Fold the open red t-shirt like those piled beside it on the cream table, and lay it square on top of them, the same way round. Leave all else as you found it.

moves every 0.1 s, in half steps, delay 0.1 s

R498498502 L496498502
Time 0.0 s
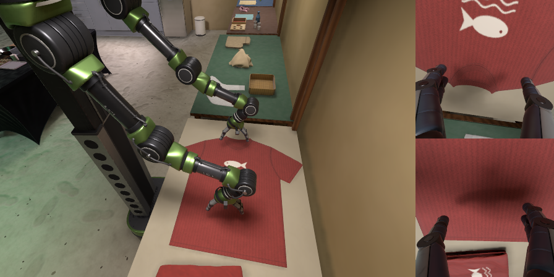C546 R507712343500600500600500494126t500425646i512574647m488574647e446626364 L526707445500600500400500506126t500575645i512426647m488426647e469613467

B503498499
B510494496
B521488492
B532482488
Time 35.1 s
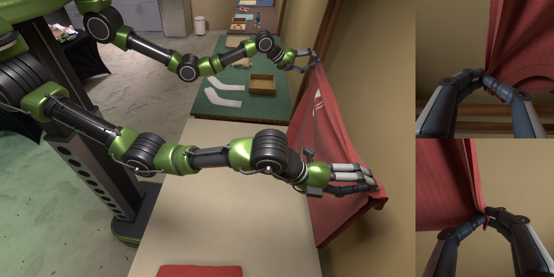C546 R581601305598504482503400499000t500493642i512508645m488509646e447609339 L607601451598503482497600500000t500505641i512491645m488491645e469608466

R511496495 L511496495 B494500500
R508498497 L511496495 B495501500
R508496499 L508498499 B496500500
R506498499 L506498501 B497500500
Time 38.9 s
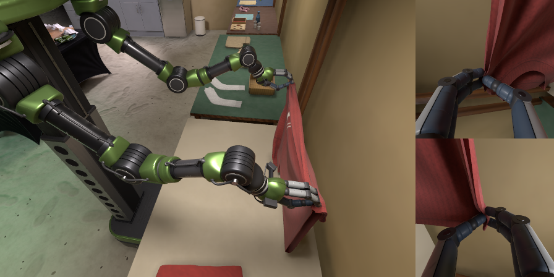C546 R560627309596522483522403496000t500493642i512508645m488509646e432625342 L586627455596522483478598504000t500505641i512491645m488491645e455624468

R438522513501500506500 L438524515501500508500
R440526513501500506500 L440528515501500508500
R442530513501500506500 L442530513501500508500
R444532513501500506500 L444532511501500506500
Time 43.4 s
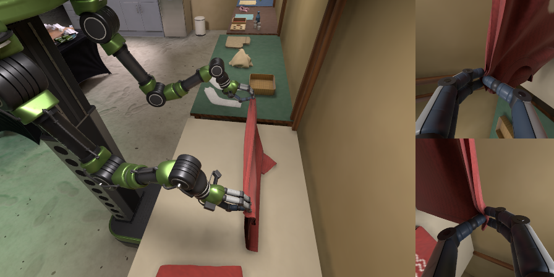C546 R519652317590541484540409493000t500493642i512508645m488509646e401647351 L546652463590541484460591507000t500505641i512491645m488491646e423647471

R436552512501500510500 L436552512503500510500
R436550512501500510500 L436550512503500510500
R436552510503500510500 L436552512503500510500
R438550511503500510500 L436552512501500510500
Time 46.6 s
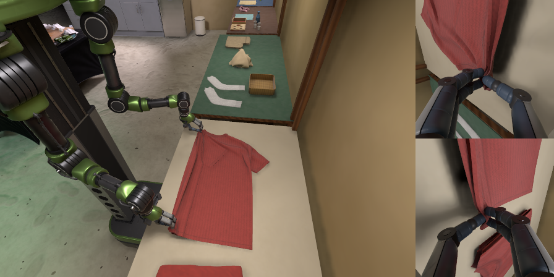C546 R447720330557582490580442486000t500493642i512507645m488509646e352653370 L473720476557582490420558515000t500505641i512491645m488492646e370654470

R457538507 L457538507501500506500
R463534508501500506500 L461534507501500506500
R469528506 L467528506502500504500
R473522505 L475522505
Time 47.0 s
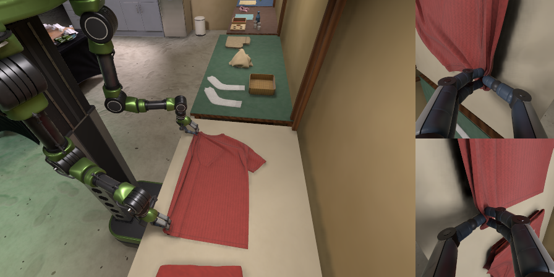C546 R440726331554584490582445485000t500493642i512507645m488509646e349653372 L466726477554584490418555515000t500505641i512491645m488492646e367653469

R479518504500500502500 L479518504
R486512502500500502500 L486510502500500502500
L492506503
hold
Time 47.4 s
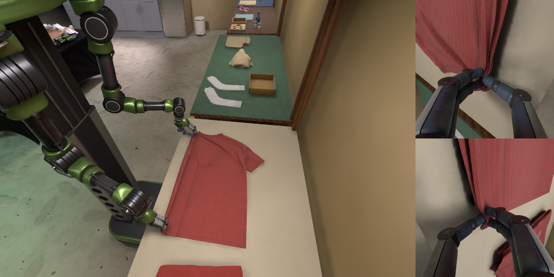C546 R436730332553585491583447485000t500493642i512507645m488508646e347652373 L463730478553584491417554515000t500505641i512491645m488492646e365653469

hold
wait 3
R500498500
R502498500
hold
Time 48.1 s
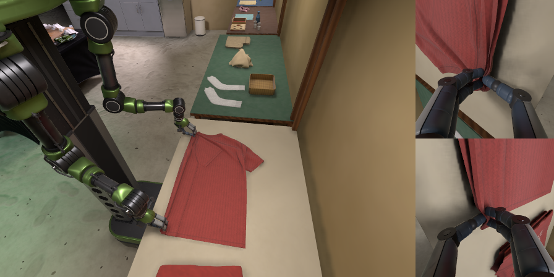C546 R436730332552585491583447485000t500493642i512507645m488508646e347652373 L462730478552585491417553515000t500505641i512491645m488492646e365653469

hold
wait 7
R496500502 L496498500t500488494i500513494m500513494
R494498501t500511495i500491496m500490495 L494498501t500491496i500510496m500510495
R492498501t500500501i500500499m500499499 L492496501t500495499i500507498m500507497
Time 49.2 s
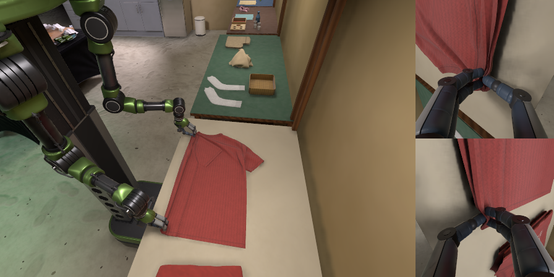C546 R436730332552585491583447485000t500493642i512507645m488508646e347652373 L462730478552585491417553515000t500505641i512491645m488492646e365653469

R492496501t500491503i500507502m500506501 L492496501t500505502i500499500m500499500
R490496501t500488503i500510501m500509501 L492496501t500512504i500493501m500492501
R490496503i500508501 L492496501i500494501m500493501
R490496503t500490500i500509500m500509500 L492496503t500514502i500489501m500489501
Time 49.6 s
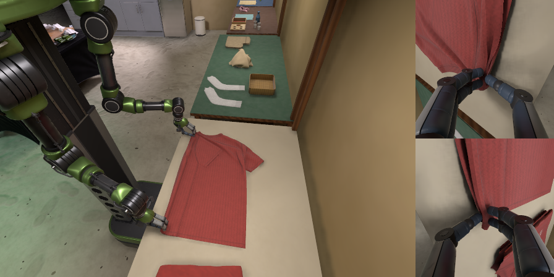C546 R435729332552585491583447485012t500485645i512514646m488514646e347652373 L461729478552585491417553515007t500512644i512488646m488488646e364652469

R492498503t500496500i500504500m500504500 L492496503t500505500i500496500m500495500
R492498501t500494500i500507500m500506500 L490496503t500508500i500492500m500492500
R492496501 L490498501t500503500i500496500m500496500
R492496501t500494500i500507500m500507500 L490498501t500508500i500492500m500492500
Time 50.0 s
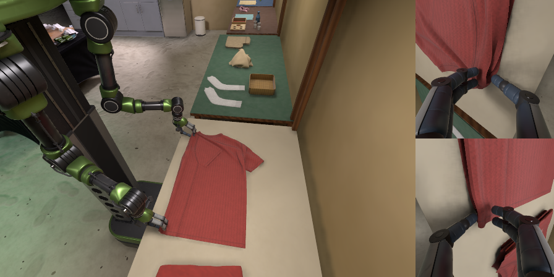C546 R434729332552585491583447485027t500477645i512521646m488521647e346652374 L460729478552585491417553515025t500522645i512480646m488480647e363652468

R492496501t500497500i500504500m500504500 L492498501t500503500i500496500m500496500
R492496501t500494500i500506500m500507500 L492496501t500507500i500492500m500492500
R492496501t500496500i500503500m500504500 L492494501t500503500i500496500m500496500
R492492501t500493500i500507500m500507500 L494490501t500507500i500493500m500493500
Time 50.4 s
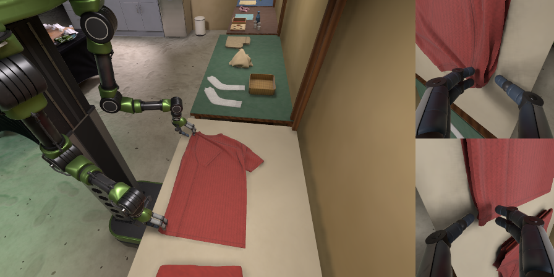C546 R433729332552585491583447485038t500472646i512527647m488527647e345652375 L459729479552585491417553515038t500528646i512473647m488473647e362652468

R494486501i500505500 L494484501i500495500
R494476501500500502500 L496474502502500502500
R496468502502500504500 L496466502502500504500t500502500
R496460502 L498456502501500506500
